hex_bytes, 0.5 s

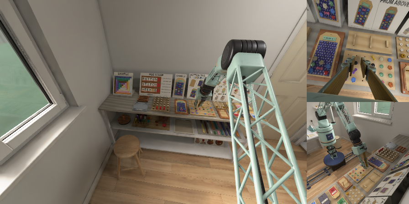R 462 755 977, 5 92 39, 99 0 -14, 25. Base. Camera 821, 0 59 81, 100 0 0

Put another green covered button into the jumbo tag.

804CC082C800800800DC0800800800
